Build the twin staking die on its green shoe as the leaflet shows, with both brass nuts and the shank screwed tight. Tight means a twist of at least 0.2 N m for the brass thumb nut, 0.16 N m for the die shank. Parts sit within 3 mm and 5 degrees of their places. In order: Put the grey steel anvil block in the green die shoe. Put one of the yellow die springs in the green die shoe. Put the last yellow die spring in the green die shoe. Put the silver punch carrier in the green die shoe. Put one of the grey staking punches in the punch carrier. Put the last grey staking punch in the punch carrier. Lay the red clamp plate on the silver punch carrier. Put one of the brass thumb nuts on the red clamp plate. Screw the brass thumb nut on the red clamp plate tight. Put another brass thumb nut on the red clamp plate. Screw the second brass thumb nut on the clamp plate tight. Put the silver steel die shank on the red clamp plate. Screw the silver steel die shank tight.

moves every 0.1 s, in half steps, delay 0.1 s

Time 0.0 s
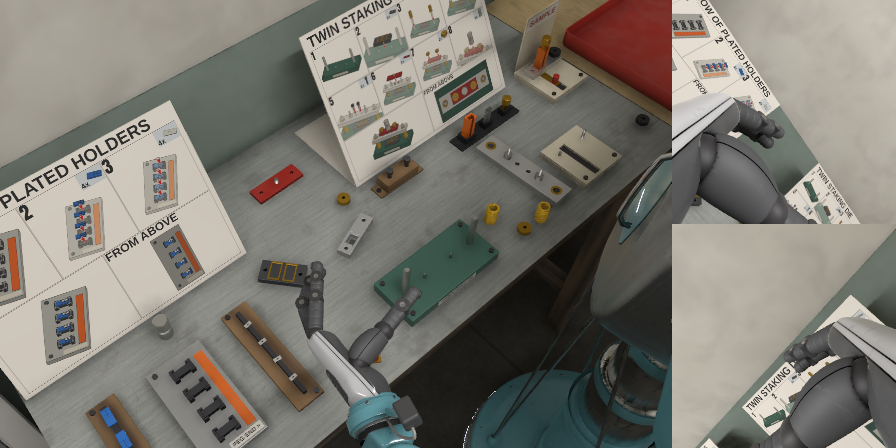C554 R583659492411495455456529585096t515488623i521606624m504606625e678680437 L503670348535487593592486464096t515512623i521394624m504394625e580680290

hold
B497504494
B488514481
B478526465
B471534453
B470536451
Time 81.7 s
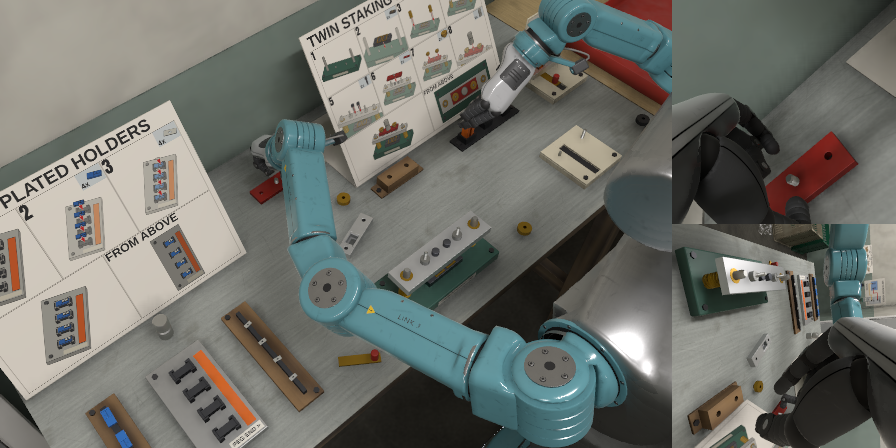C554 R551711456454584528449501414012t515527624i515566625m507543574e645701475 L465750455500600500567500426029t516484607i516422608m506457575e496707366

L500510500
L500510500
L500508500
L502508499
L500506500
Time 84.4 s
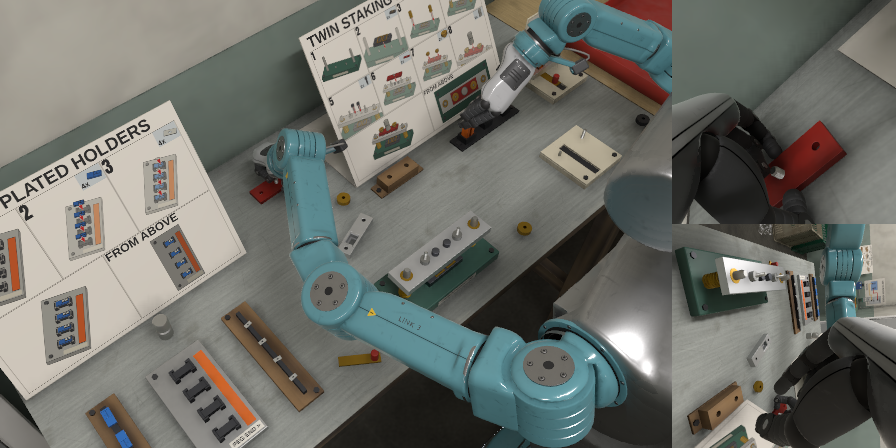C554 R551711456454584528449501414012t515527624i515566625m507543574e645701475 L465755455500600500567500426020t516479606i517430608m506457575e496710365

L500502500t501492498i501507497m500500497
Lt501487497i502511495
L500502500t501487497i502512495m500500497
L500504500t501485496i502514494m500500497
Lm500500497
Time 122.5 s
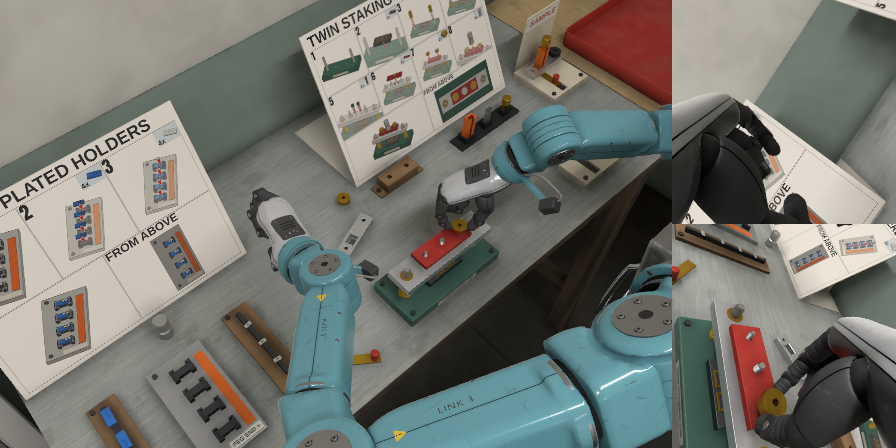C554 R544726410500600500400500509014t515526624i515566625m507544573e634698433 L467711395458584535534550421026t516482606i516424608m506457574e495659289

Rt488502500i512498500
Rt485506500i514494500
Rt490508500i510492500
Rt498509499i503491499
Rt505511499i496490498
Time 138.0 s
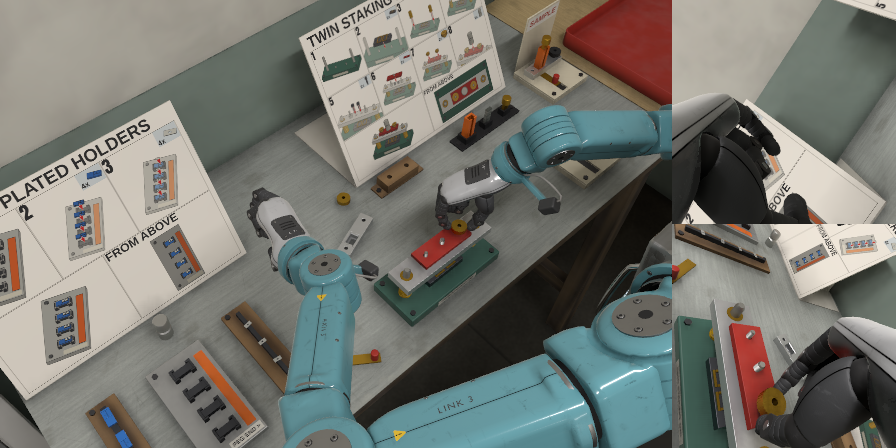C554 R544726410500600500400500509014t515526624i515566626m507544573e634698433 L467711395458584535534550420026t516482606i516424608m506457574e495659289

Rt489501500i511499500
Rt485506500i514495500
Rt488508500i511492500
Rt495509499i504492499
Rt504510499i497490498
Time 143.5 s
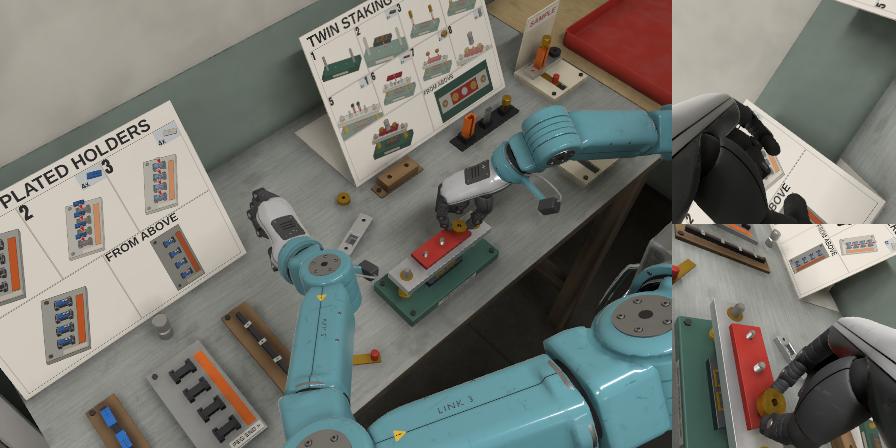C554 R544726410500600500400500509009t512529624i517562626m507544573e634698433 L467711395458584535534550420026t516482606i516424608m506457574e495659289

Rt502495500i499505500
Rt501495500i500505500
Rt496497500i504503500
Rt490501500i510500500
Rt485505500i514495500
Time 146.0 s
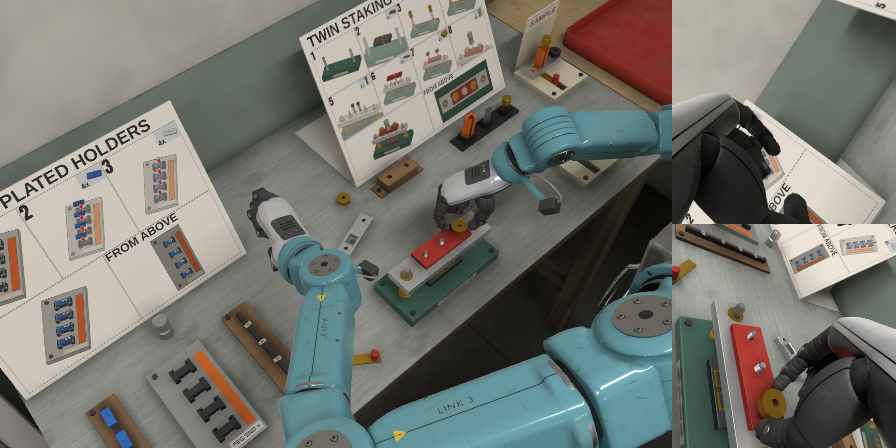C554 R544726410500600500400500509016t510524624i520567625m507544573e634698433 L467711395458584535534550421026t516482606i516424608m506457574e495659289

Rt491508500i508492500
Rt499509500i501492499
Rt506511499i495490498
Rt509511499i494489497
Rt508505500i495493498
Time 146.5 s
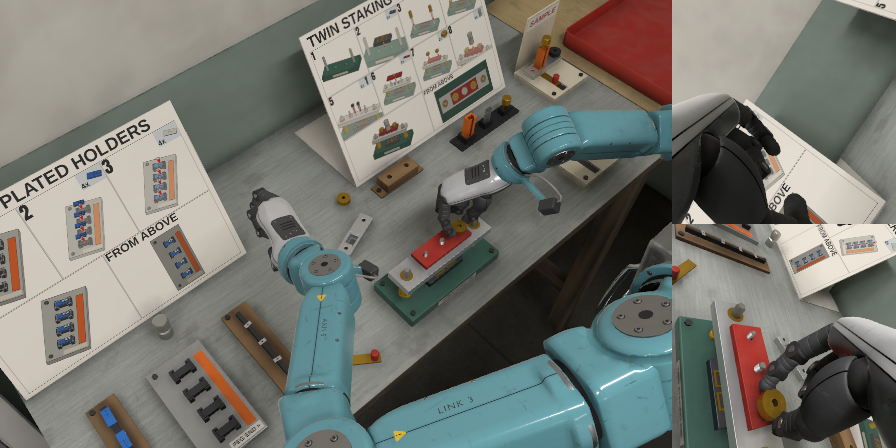C554 R544726410500600500400500509000t502535624i529557625m507544573e634698433 L467711395458584535534550421026t516482606i516424608m506457574e495659289

Rt508504500
Rt509504499i495494497
Rt509505498i494494497
Rt510505498i493494497
Rt511506498i494493497
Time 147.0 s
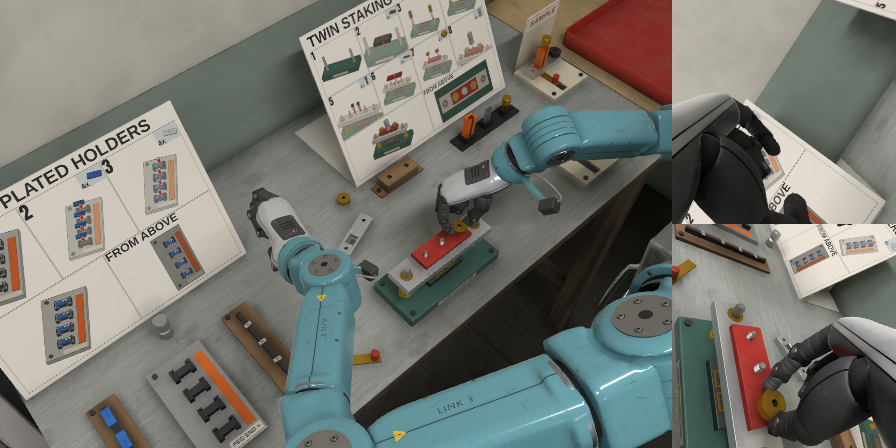C554 R544726410500600500400500508004t506532624i524560625m507544573e634698433 L467711395458584535534550421026t516482606i516424608m506457574e495659289

Rt511507497i495493497
Ri496492497
Rt508509497
Rt502498500i497503500
Rt502495500i499506500
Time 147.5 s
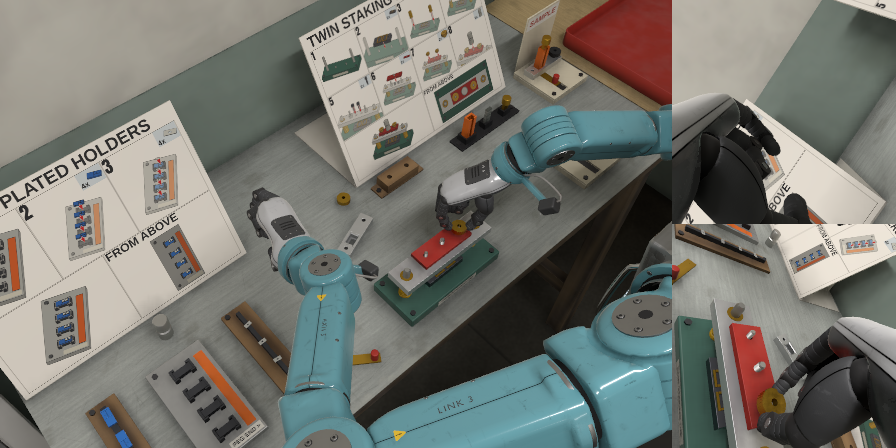C554 R544726410500600500400500509009t515529624i516562625m507544573e634698433 L467711395458584535534550420026t516482606i516424608m506457574e495659289

Rt500495500i500506500
Rt495497500i505503500
Rt488501500i511498500
Rt485506500i514494500
Rt488508500i511492500
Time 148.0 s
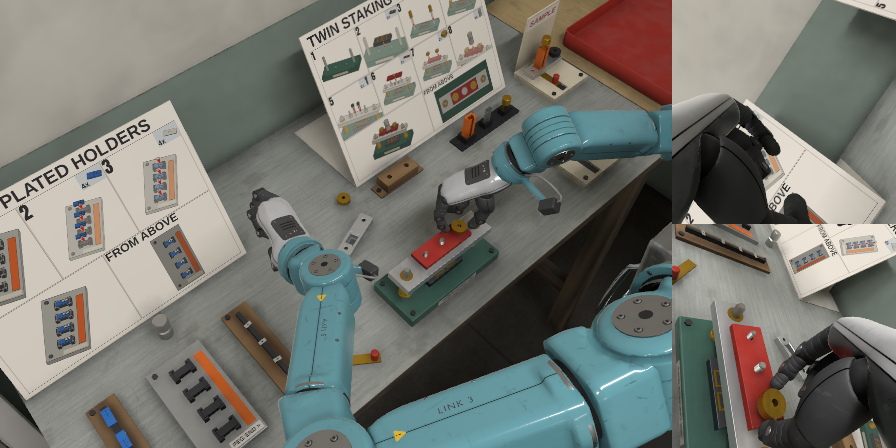C554 R544726410500600500400500509016t508525624i523567625m507544573e634698433 L467711395458584535534550421026t516482606i516424608m506457574e495659289

Rt496509500i504492500
R500502500t504510499i498490498
Rt508511499i494489497
Rt509506500i495492498
Ri495494498
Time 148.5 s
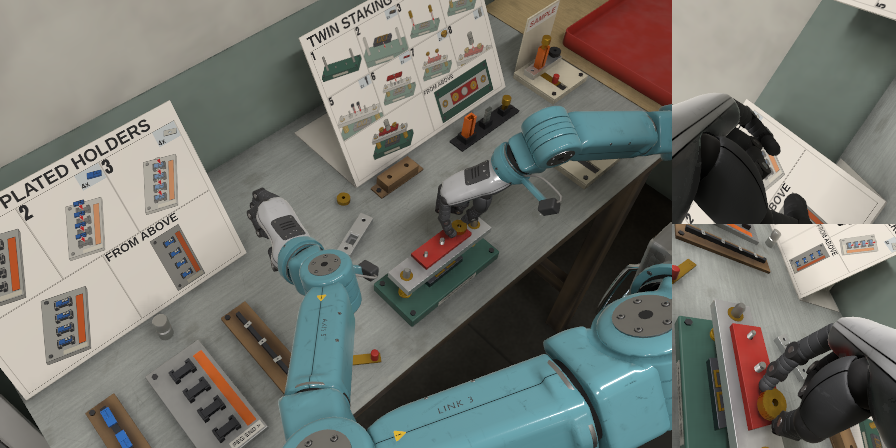C554 R544726410500600500400500509000t502535624i529557625m507544573e634698433 L467711395458584535534550420026t516482606i516424608m506457574e495659289

Rt509505499i495494497
Rt509505498i494494497
Rt510505498i494494497
R500500500t511506498i494494497
Rt511507498i494493497
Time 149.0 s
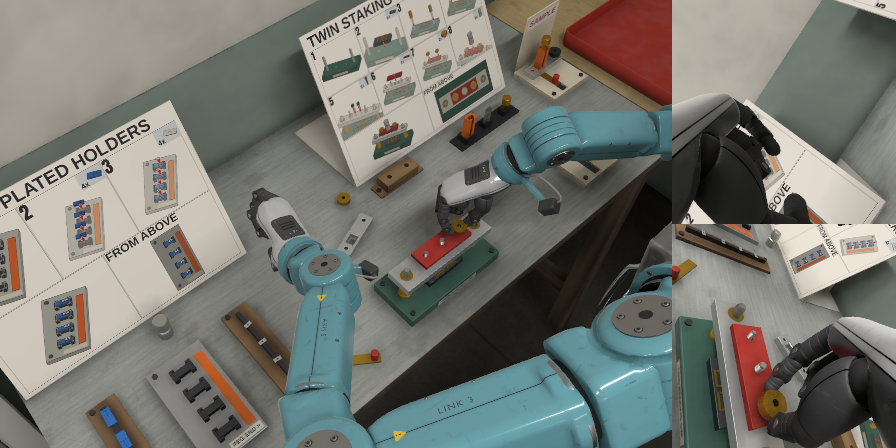C554 R544726410500600500400500508006t506531624i523560626m507544573e634698433 L467711395458584535534550421026t516482606i516424608m506457574e495659289

Rt511508497i495492497
Ri496491497
Rt505499500i497502500
Rt502496500i498505500
Rt501495500i499506500
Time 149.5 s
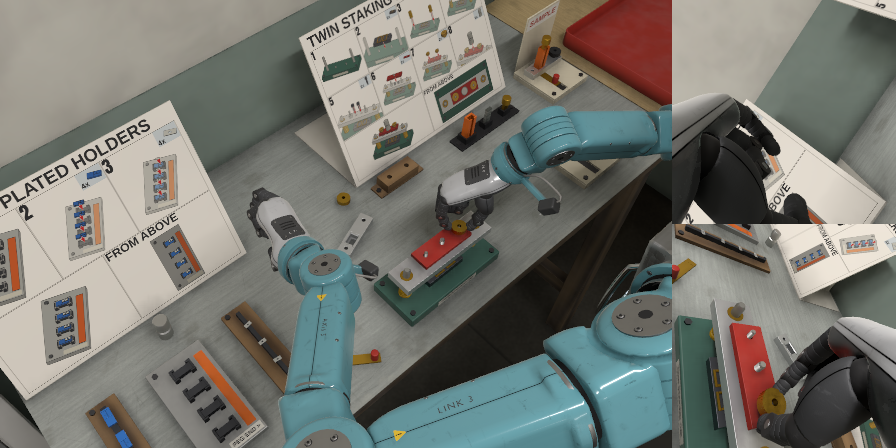C554 R544726410500600500400500509011t514527624i516563625m507544573e634698433 L467711395458584535534550420026t516482606i516424608m506457574e495659289

Rt497497500i503504500
Rt491500500i509500500
Rt486505500i514495500
Rt486507500i513493500
Rt493508500i507492500
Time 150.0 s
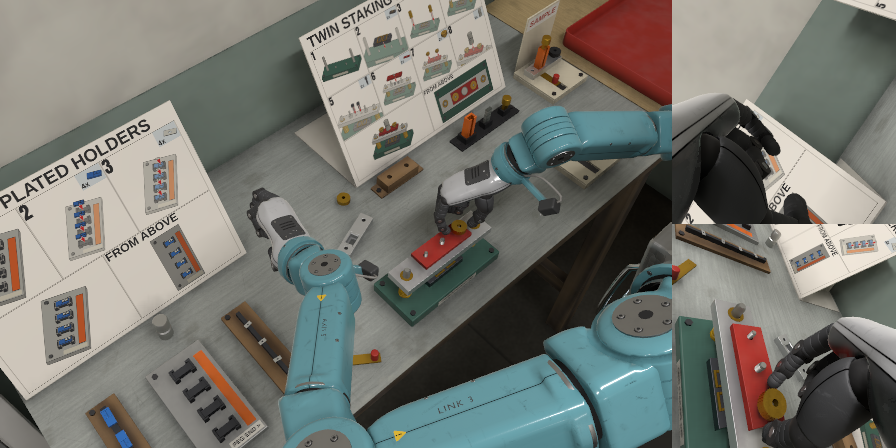C554 R544726410500600500400500509013t504526624i526565626m507544573e634698433 L467711395458584535534550421026t516482606i516424608m506457574e495659289

Rt501509500i499491499
Rt507511499i494489498
Rt509510499i494490497
Rt509506499i496493497
Rt509505499i496493497
Rt509505499i494494497
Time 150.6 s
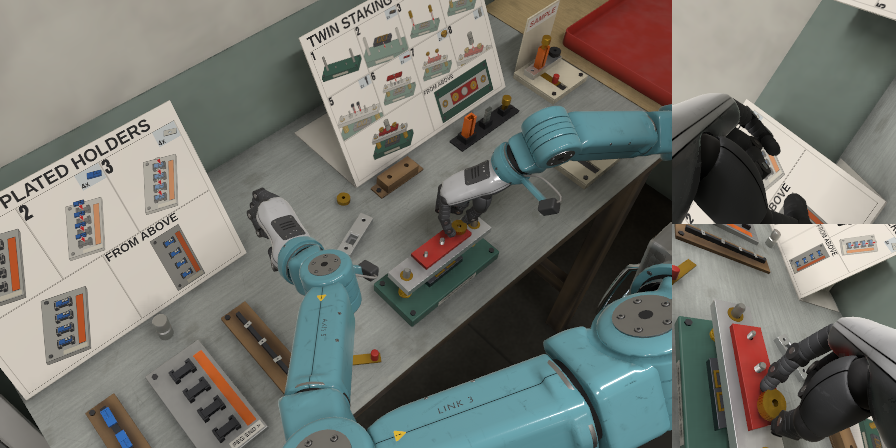C554 R544726410500600500400500509002t503534624i528558626m507544573e634698433 L467711395458584535534550420026t516482606i516424608m506457574e495659289

Rt510505498
Rt511506498i494494497
Rt511507498i494493497
Rt511508498i494492497
Rt510509497i495491497
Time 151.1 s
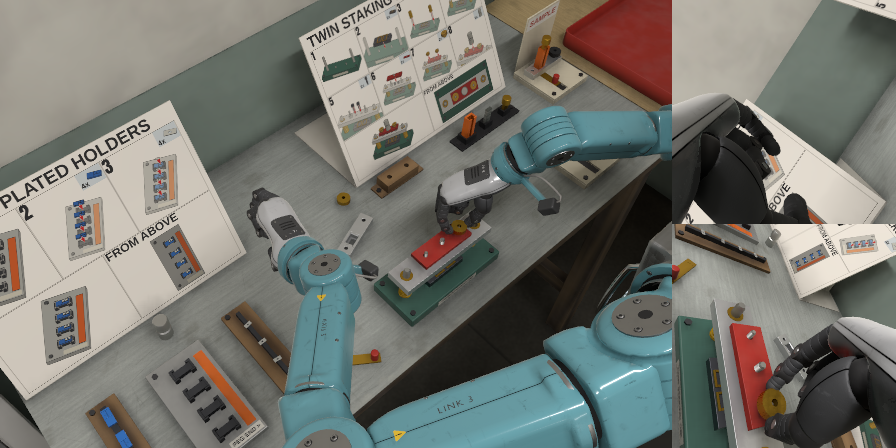C554 R544726410500600500400500509008t508530624i522562626m507544573e634698433 L467711395458584535534550420026t516482606i516424608m506457574e495659289

hold
Rt503497500i498503500
Rt502495500i500506500
Rt500495500i502505500
Rt494498500i507502500
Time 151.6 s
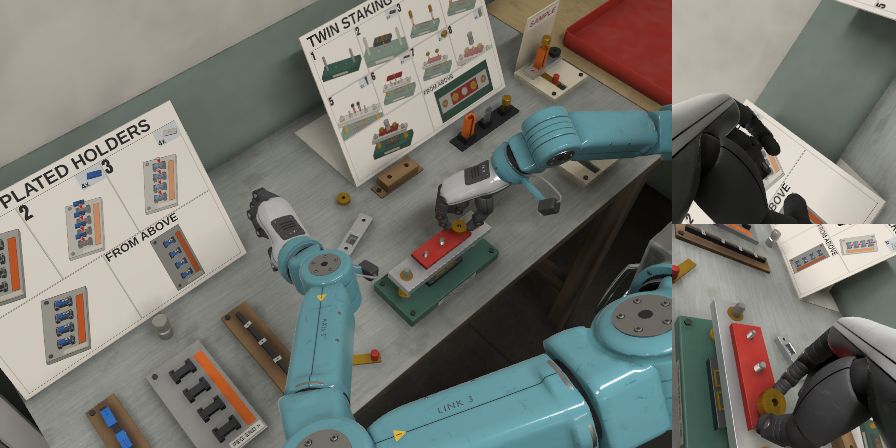C554 R544726410500600500400500508013t514527624i515565625m507544573e634698433 L467711395458584535534550420026t516482606i516424608m506457574e495659289

Rt488502500i512497500
Rt485506500i514494500
Rt489508500i509493500
Rt497509500i502492499
Rt505511499i496490498
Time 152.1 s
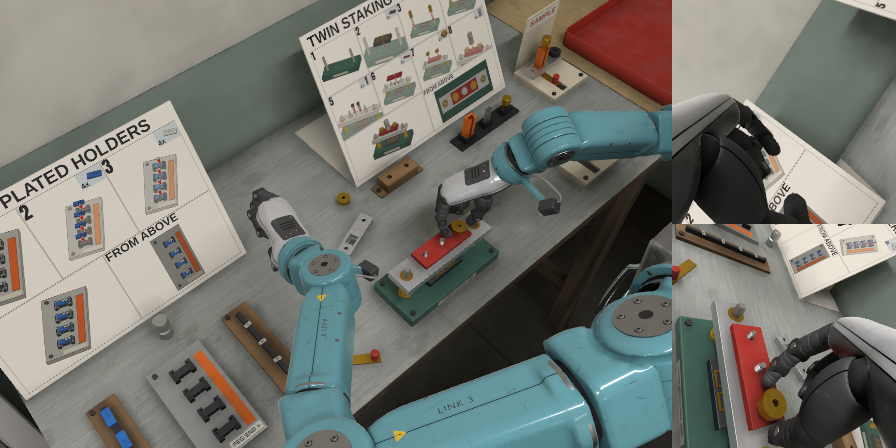C554 R544726410500600500400500509010t500528624i531563626m507544573e634698433 L467711395458584535534550421026t516482606i516424608m506457574e495659289

Rt509511499i494489497
Rt509506499i495492498
Ri495494498
Rt509504499
Rt509505499i494494497
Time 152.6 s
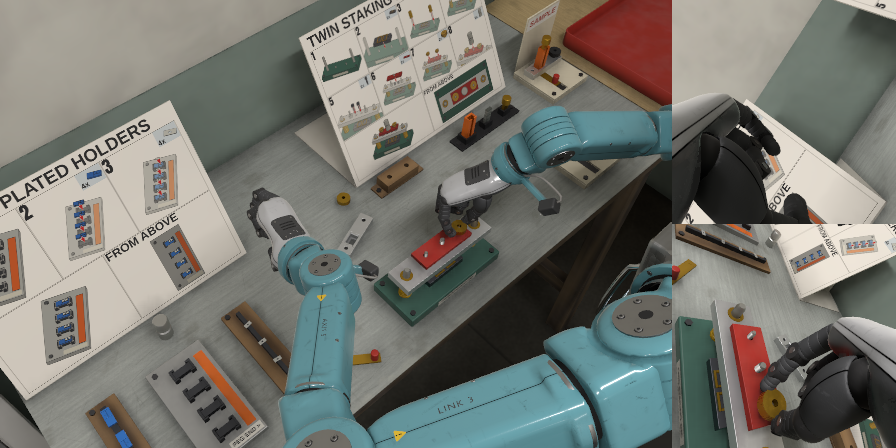C554 R544726410500600500400500508002t503534624i528558625m507544573e634698433 L467711395458584535534550420026t516482606i516424608m506457574e495659289

Rt510505498i494494497
Rt511506498i493494497
Rt511507498i494493497
Rt511508497i495492497
hold
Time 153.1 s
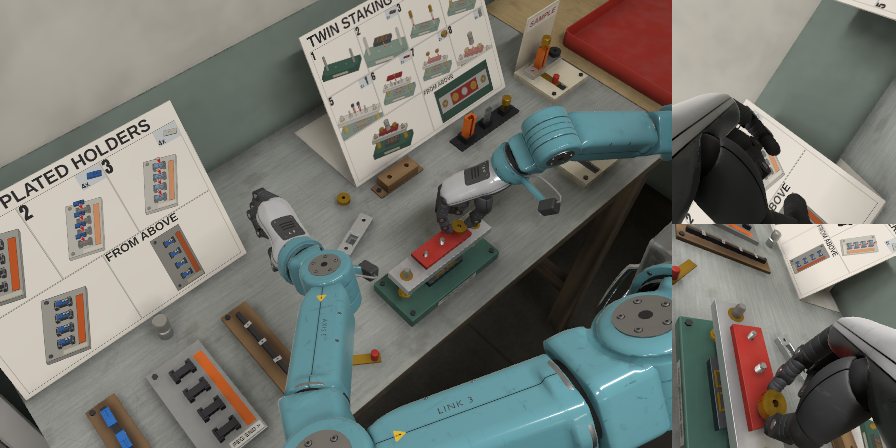C554 R544726410500600500400500508008t508530624i520562625m507544573e634698433 L467711395458584535534550421026t516482606i516424608m506457574e495659289

Rt506498500i497502500
Rt505495500i498505500
Rt504495500i499506500
Rt497496500i504503500
Rt490500500i510500500
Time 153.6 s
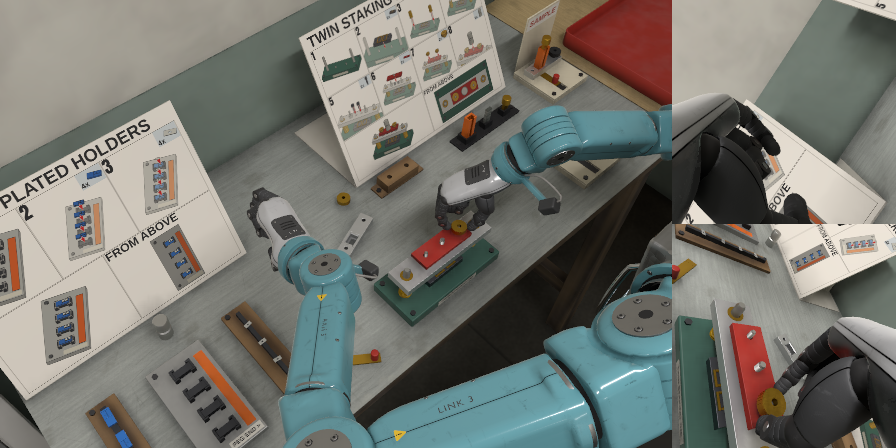C554 R544726410500600500400500508015t515525624i515566625m507544573e634698433 L467711395458584535534550420026t516482606i516424608m506457574e495659289

Rt485505500i514495500
Rt487508500i513493500
Rt494509500i506492499
Rt503510500i499490499
Rt508511499i494489497
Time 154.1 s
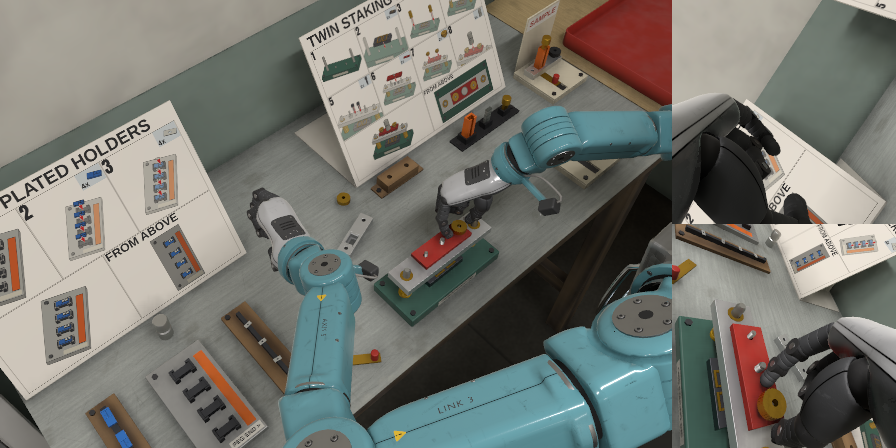C554 R544726410500600500400500509007t499530624i531561625m507544573e634698433 L467711395458584535534550420026t516482606i516424608m506457574e495659289

Rt510507500i494492498
hold
Rt509505499i495494497
Rt510505499i495494497
Rt511505498i494494497
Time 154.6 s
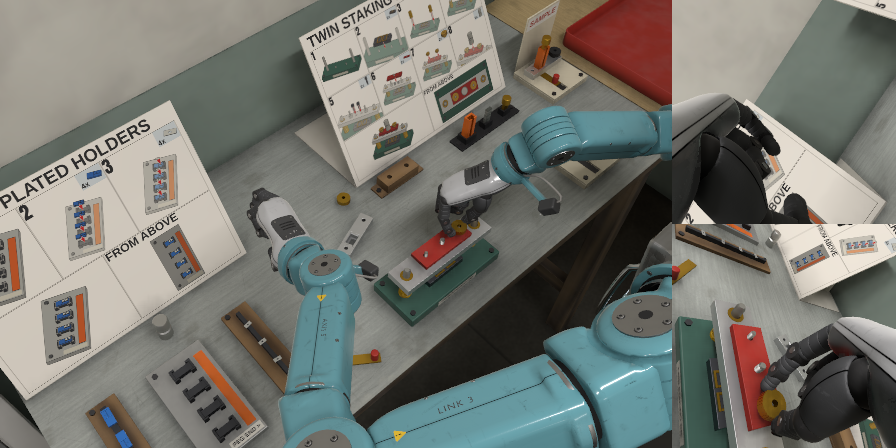C554 R544726410500600500400500508002t502534624i527558625m507544573e634698433 L467711395458584535534550421026t516482606i516424608m506457574e495659289

Rt512505498i493494497
Rt513505498i494493497
Rt513506498i494493497
Rt513507499
Rt510507499
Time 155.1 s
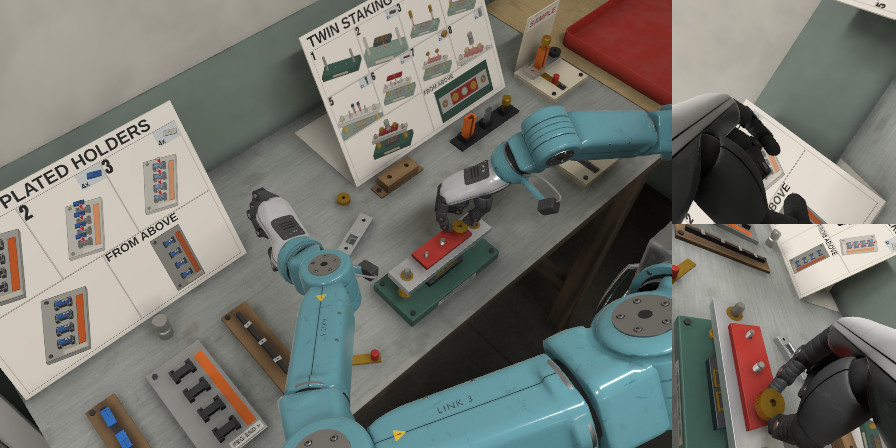C554 R544726410500600500400500508005t506532623i519561625m507544573e634698433 L467711395458584535534550420026t516482606i516424608m506457574e495659289

Rt508502499i499497499
Rt506494501i499505501
Rt506491501i499508501
hold
hold
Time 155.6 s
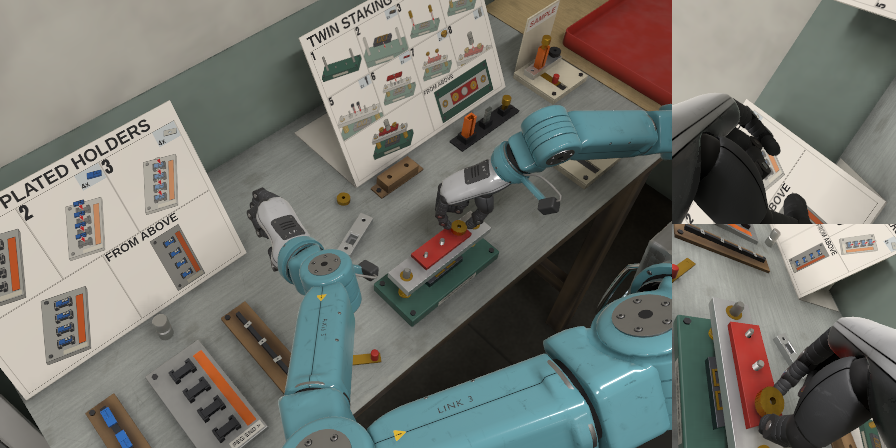C554 R544726410500600500400500508013t514527624i515565625m507544573e634698433 L467711395458584535534550421026t516482606i516424608m506457574e495659289

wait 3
Rt500501500i500501500m500499501
hold
hold
Rt500499501i500504501m499500502
Rt500491502i501509502m499502515
Rt500478502i504523502m498518538
Rt501473500i505527500m498547547
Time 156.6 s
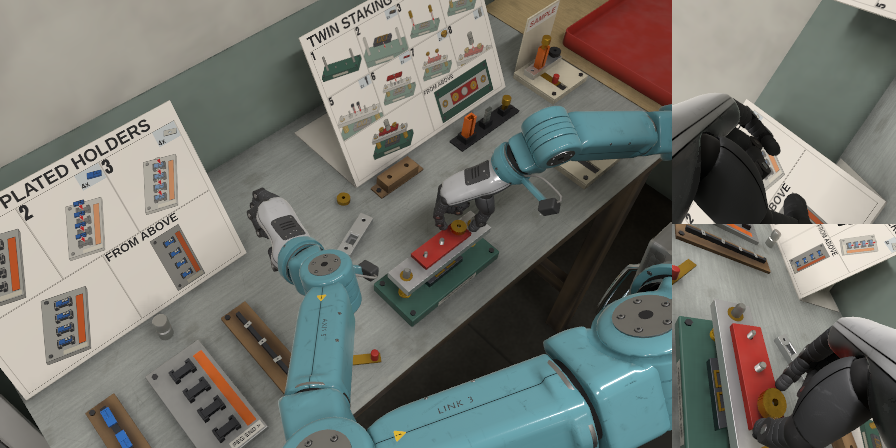C554 R544726410500600500400500509021t515522625i515573626m506543578e634698433 L467711395458584535534550421026t516482606i516424608m506457574e495659289

Rt500473497i507522498m500554534
Rt500483497i506514497m502540514
Rt500490498i504509498m502518502
Rm501511500
Rt500501500i500499500m500504500
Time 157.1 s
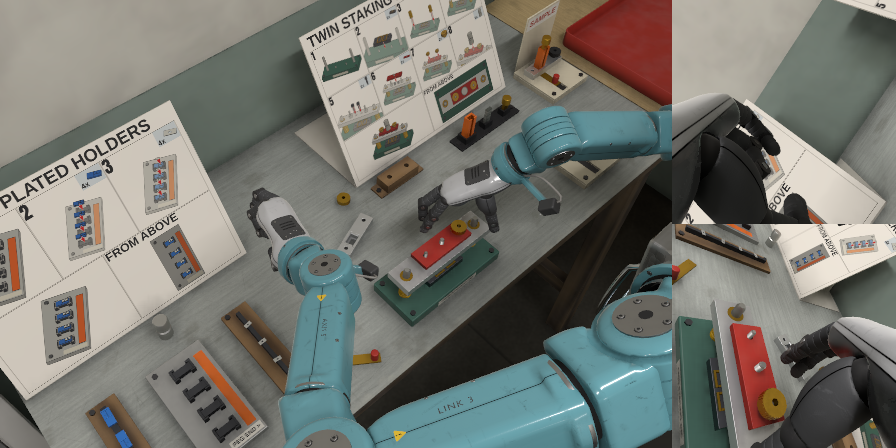C554 R544726410500600500400500509096t515489623i524603625m506598626e634698433 L467711395458584535534550421026t516482606i516424608m506457574e495659289

R502498499t500507502i500492501m500492500
R503496501t500512501i500489500
R503496501t500515501m500489500
Rm500489500
Rt500510500i500495499m500489500
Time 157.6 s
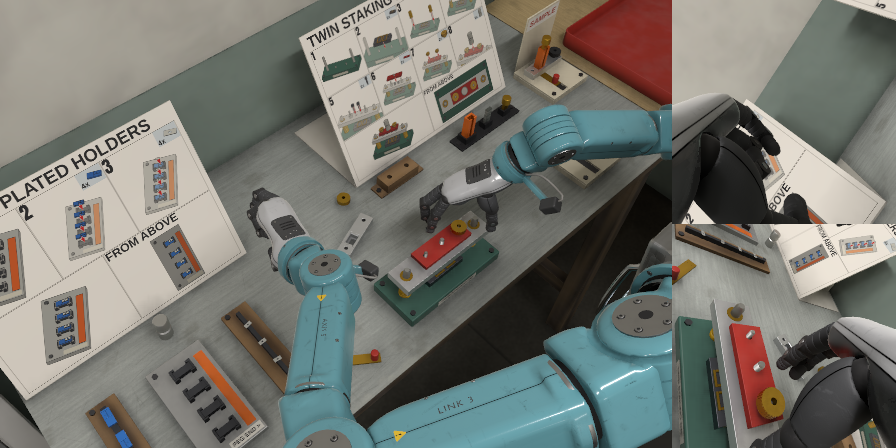C554 R544725410500600500400500509077t515499625i524592627m506592626e634698433 L467711395458584535534550421026t516482606i516424608m506457574e495659289

Rt500511500i500489500m500488500
R500504500t500511500i500488500m500488500
R500506500t500510500i500488500m500488500
R500506500t500509500i500488500m500494500
Rt500505500i500493500
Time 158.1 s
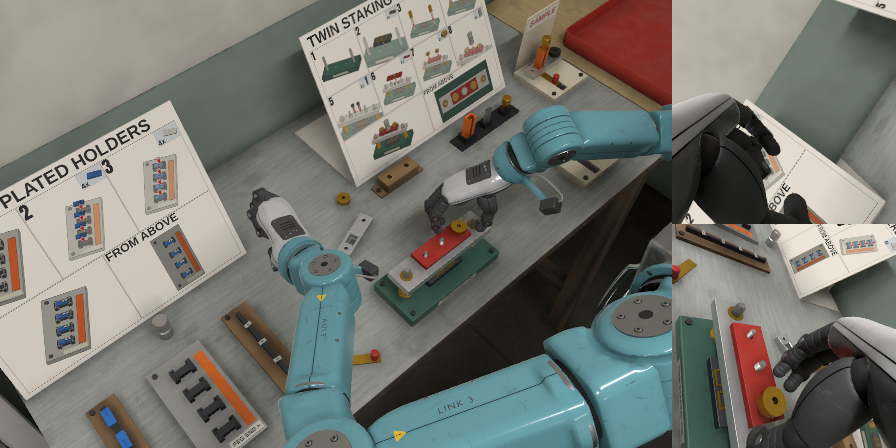C554 R544726410500600500400500509047t515515625i524580625m506575626e634698433 L467711395458584535534550420026t516482606i516424608m506457574e495659289

Rt500503499i500498500m500496499
Ri500498500m500498500
Ri500499500
Rt500506499i500496499m500498499
R500502500t500504501i500495500m500494500
Rt500503501
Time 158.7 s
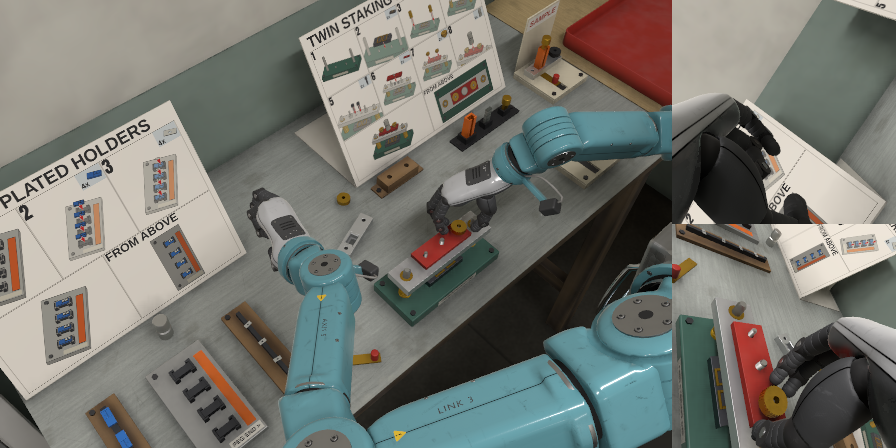C554 R544726410500600500400500509032t515523624i524570625m506569625e634698433 L467711395458584535534550421026t516482606i516424608m506457574e495659289

Rt500502500i500496500
Rt500505500i500495500m500495500
Ri500495500m500494500
Rt500504500i500496500
Rt500505500i500500499m500500499
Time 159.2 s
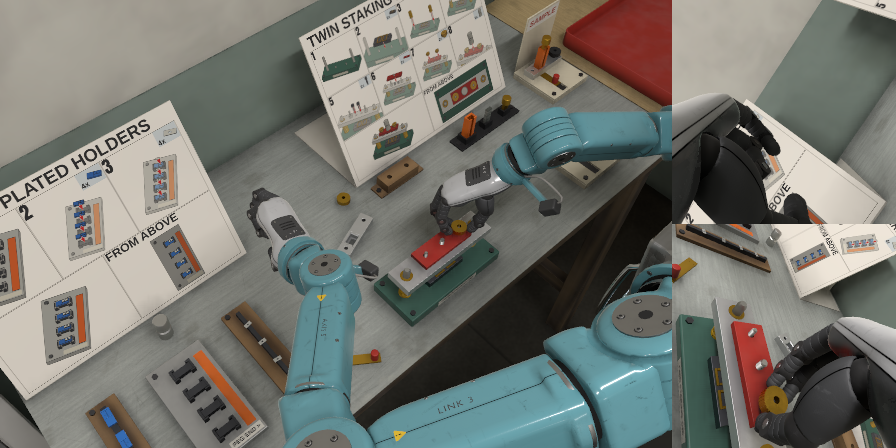C554 R544727410500600500400500509019t516528625i524563626m506561626e634698433 L467711395458584535534550421026t516482606i516424608m506457574e495659289

R502502499t500508498i499496499m500495498
Rt502520493i498490497m500489495
Rt503530487i498483495m499483492
Rt504530487i498483494m499483491
Rt504530487m499482491
Ri497483494m499483492
hold
Rt505530487
hold
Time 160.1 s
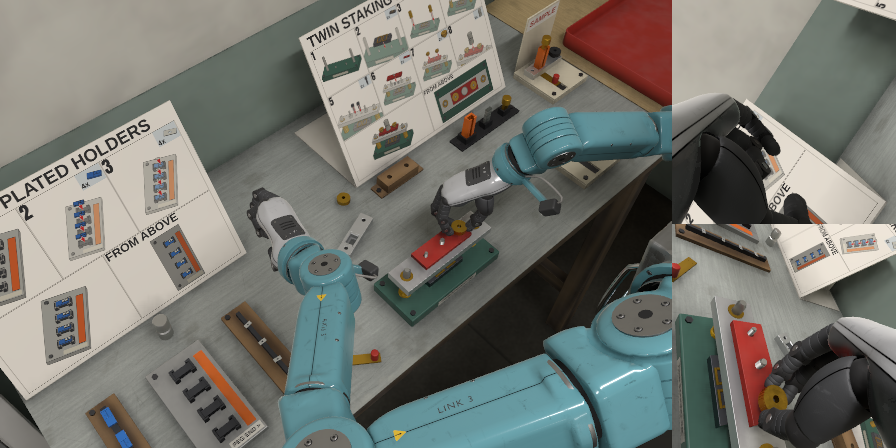C554 R544727410500600500400500509014t515532624i525562625m506560625e634698433 L467711395458584535534550420026t516482606i516424608m506457574e495659289

hold
R501500497500518500500
R500500496500534500500i495482493m500488494
R499500496500542500500
R499500496500544500500
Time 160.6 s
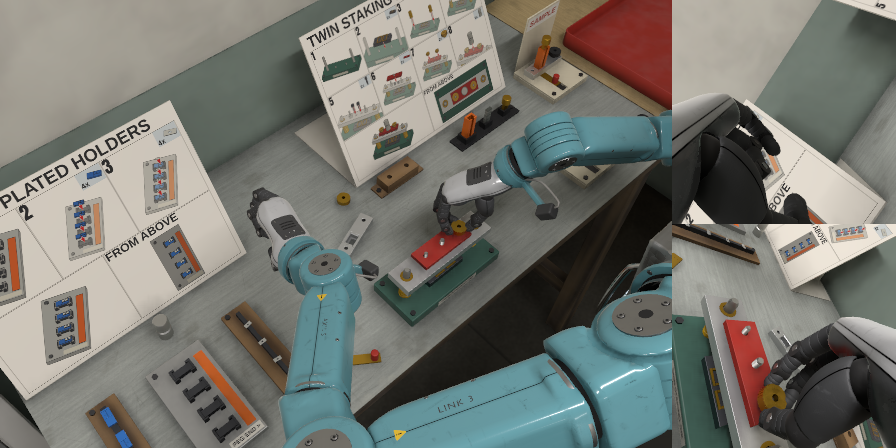C554 R544727410500600500402500520011t514532623i526562625m505556624e634700430 L467711395458584535534550420026t516482606i516424608m506457574e495659289

R499500498500546500500
R499500498500546500500t510530487
R499500498500546500500e476506470
R499500498500544500500
R500500500500528500500
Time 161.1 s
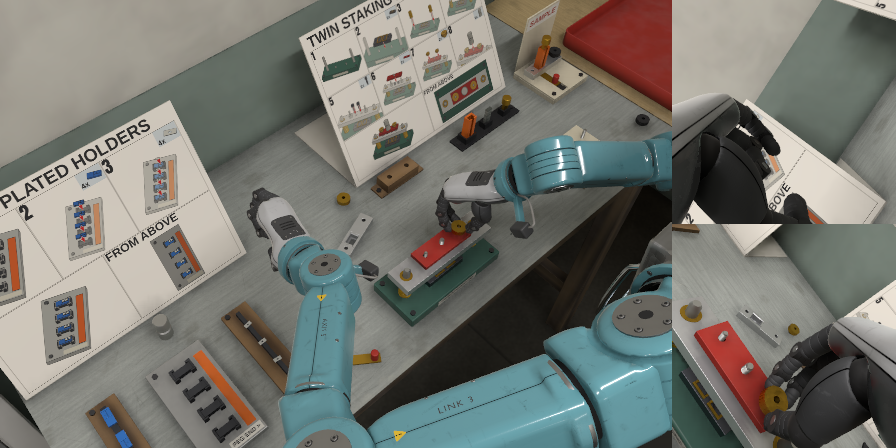C554 R544727410499600500418500557011t510533623i525561625m504557625e629703422 L467711395458584535534550420026t516482606i516424608m506457574e495659289

Rt514530487
hold
hold
R500500500499518498500
R500500500499532498500t515530487i496482493
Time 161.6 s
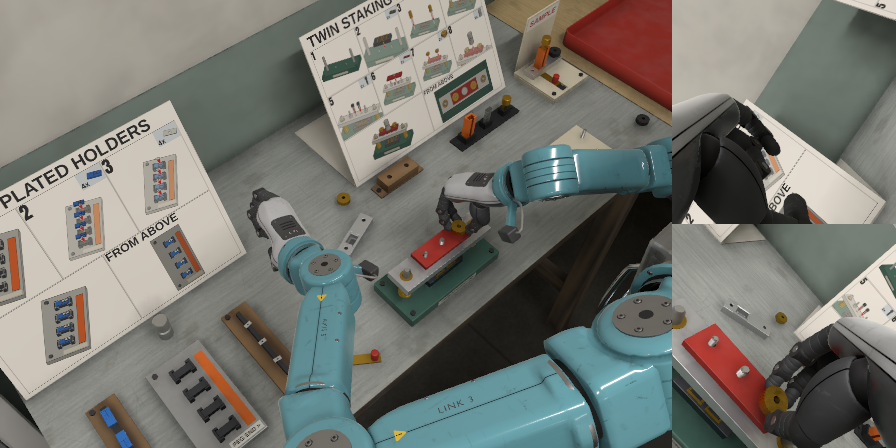C554 R544727410499600500425499566011t509533623i525561625m505557625e628703420 L467711395458584535534550420026t516482606i516424608m506457574e495659289

R500500500500526500500
R500500500500512500500t516530486i496481492
hold
hold
Rt517530486
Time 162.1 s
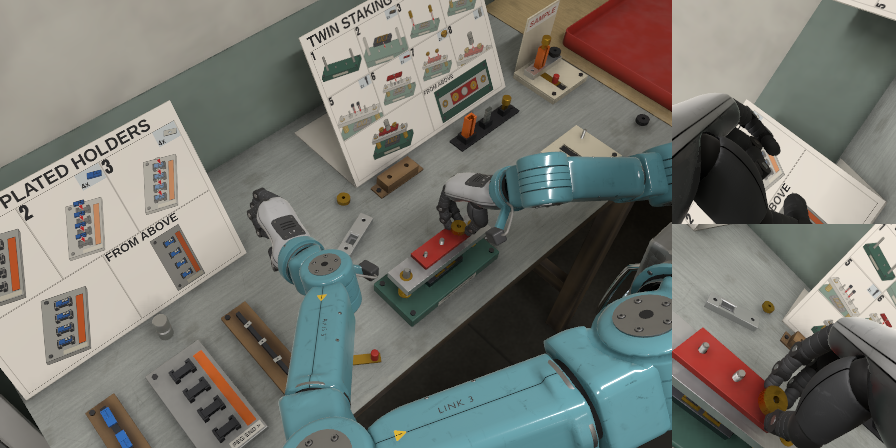C554 R544727410500600500435500576011t510533623i526561625m505557625e625704416 L467711395458584535534550420026t516482606i516424608m506457574e495659289

R497500499500510500500e490494502
R497500499500526500500t518530486i495480491e477484506
R497500499500530500500e474484505
hold
Rt519532485
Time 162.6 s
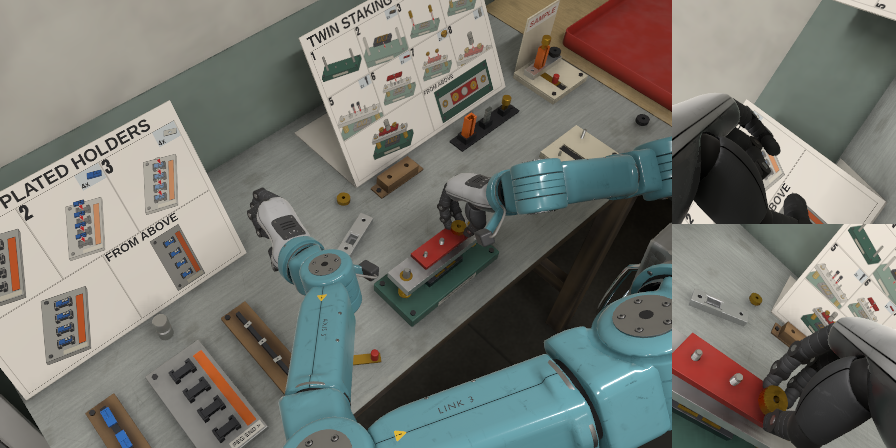C554 R544727410499600500447500585012t512532623i527560625m505557625e622702417 L467711395458584535534550420026t516482606i516424608m506457574e495659289

Rt513532485
hold
Rt507524491i495484494m501490496
R500498500t503509498i498495499m500497499
Rt500499500i500501500m500501500e495492508
R500498500t500499500i500501500
Rt501499499i500502499m500501499
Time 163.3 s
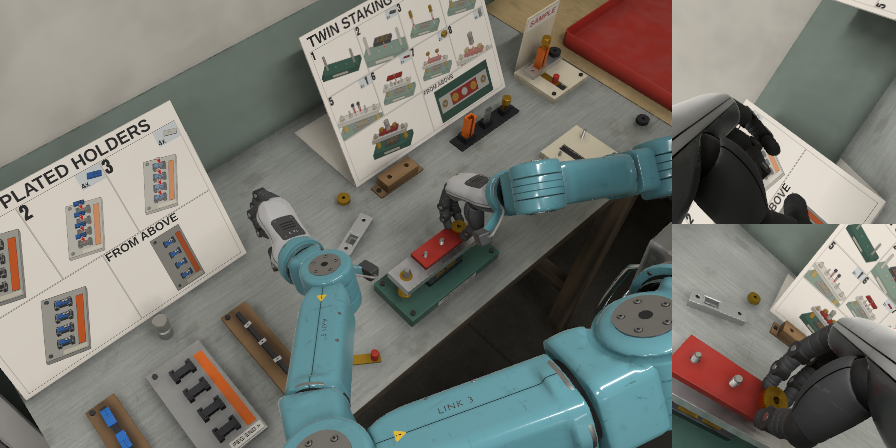C554 R544727410500600500447500585015t518530624i527561625m505559625e621701418 L467711395458584535534550421026t516482606i516424608m506457574e495659289

R500498500500502500500t501499500i500502500m500502500
Rt500496500i500506500m500507500
Rt498492500i499510500m501512500
Rt498494500i498508500m501509500
Rt498497500i497504500
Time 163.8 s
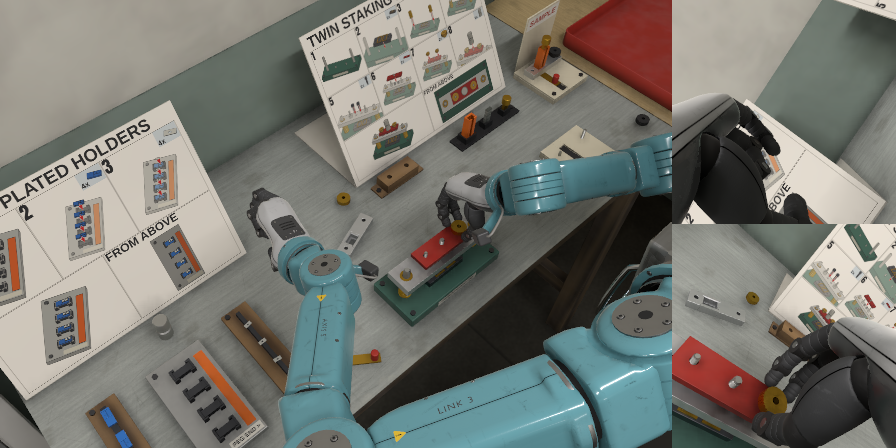C554 R544726410500600500448500585026t518525624i527567625m505566625e621700418 L467711395458584535534550421026t516482606i516424608m506457574e495659289

Rm501501500 Lt500501501i500500501
Rt499501500 Lt501504508i499494509
Lt502513515i498484516
Lt498523516i499478514
Lt499525509i501479506
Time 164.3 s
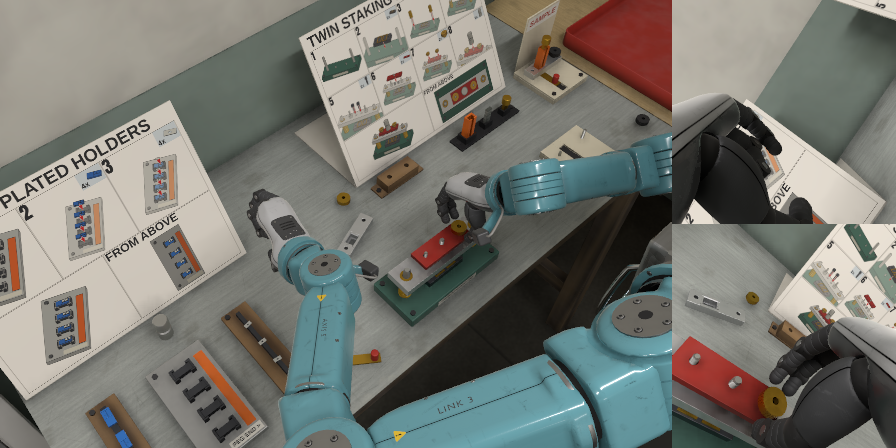C554 R544726410500600500448500585034t516522624i524571625m506571625e621700418 L467711395458584535534550420035t517486614i515416618m506457574e495659289

Lt499517503
Li501494499
Lt499503499i500498500
hold
hold
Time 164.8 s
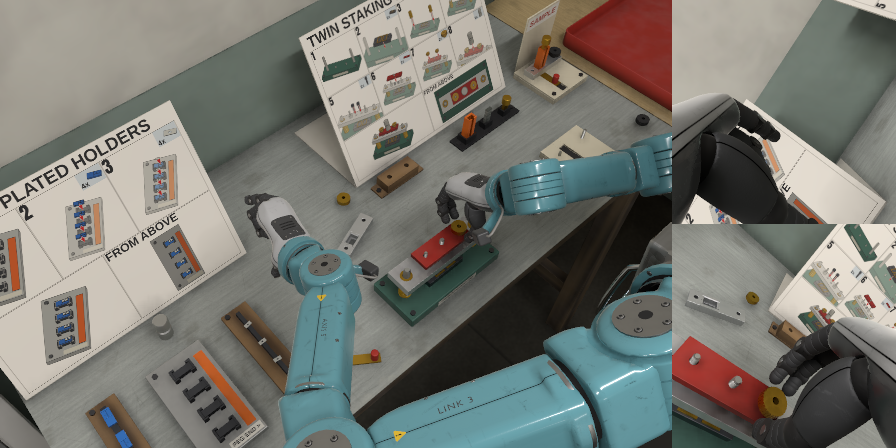C554 R544726410500600500448500585033t515523624i524571625m506571625e621700418 L467711395458584535534550420070t516511623i515394623m506457574e495659289

R501482504e493486515 L510496515499500498500t500494501i500508502
R503464509501498502500e493476533 L521496533498502494500t500488502i500512502
R512462527505484507500e519480551 L533512556502504493500t500483501i500511501
R526470546510470515500e561492567 L543532571506504493500t500486501i500511500e498534563
R536474561517452530500e614502577 L554546582511504496500t500489500i500511500e504552573
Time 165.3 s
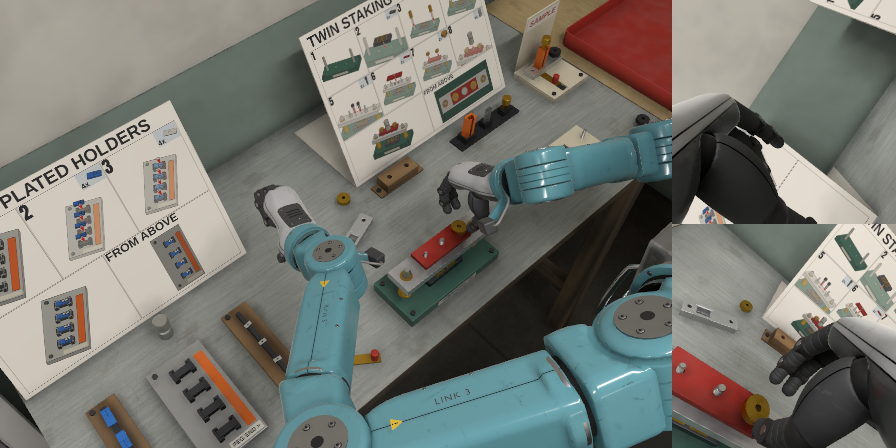C554 R545721412497600502444497583033t515523624i524571625m506571625e621697424 L471711401461585535535549420055t515501625i515405626m506457574e494661295

R543476569528438541500 L558552587513504495500t500493500i500512500e513560581
R546476573537430542500 L559558589502504489500t500494500i500510500
R543478571542430533500 L556560592487504481500t500496500i500504500
R539480565543432518500 L551562592469502473500t500497500i500503500
R532484558541436502500 L548564589453502466500t500497500
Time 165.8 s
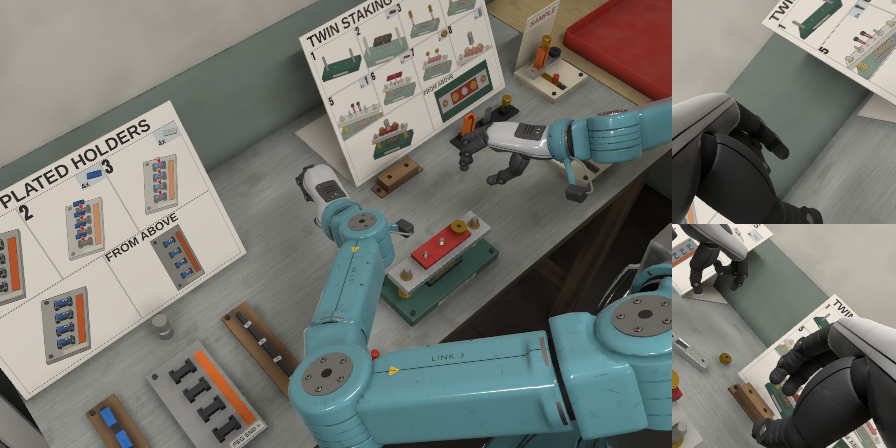C554 R554714431463591517417459538033t515523624i524571625m506571625e658691445 L485725424471588538537547420035t515488625i515420626m506457574e497673317

R525488550541438491500 L539558577451502465500t500502500i500501500
R520492544538442488500 L531550561456502467500t500495499i500507499m500500499
R515496535531456493500 L521538539470502477500t500499500i500501500m500499500e540480590
R512500526520472497500 L513528523484500487500t500493499i500506499m500500499
R507502512510486498500 L503516509495500493500t500500501i500497500m500500501
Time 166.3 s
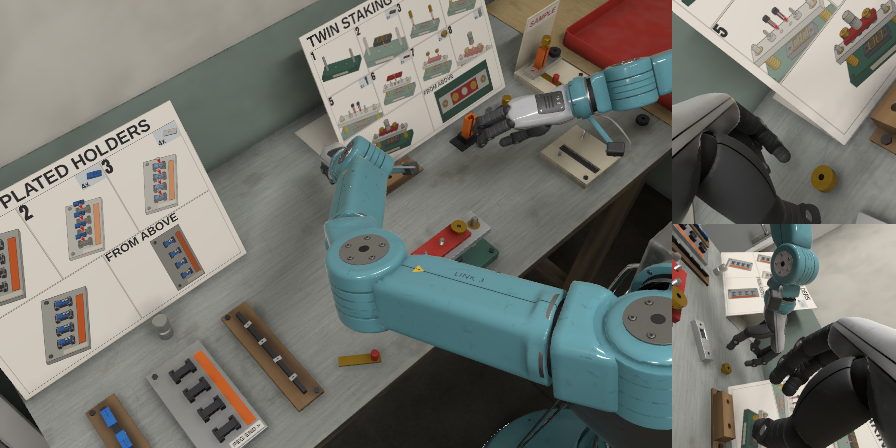C554 R561711443454585526412460476033t515523624i524571625m506571625e673669457 L496741441497600503542504409029t515485624i515425625m506457574e505667350

L501508502t500501500
Lt500502500
hold
L500500500
hold
hold
